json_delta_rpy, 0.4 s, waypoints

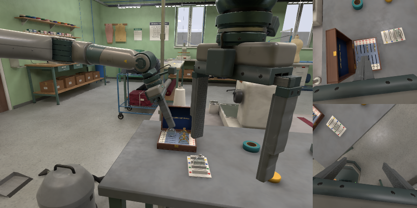R 666 -282 206, 0 0 -100, 0 -100 0, 128. L 808 88 79, 32 -25 -92, -61 -79 0, 0. Camera 431 -465 364, 47 84 -29, 87 -48 1

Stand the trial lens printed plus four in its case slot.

{"right": {"position": {"x": 0.0, "y": 0.3, "z": 0.0}, "rotation": {"roll": 0.0, "pitch": -0.1, "yaw": 0.0}}, "left": {"position": {"x": 0.5, "y": 0.2, "z": -9.8}}}
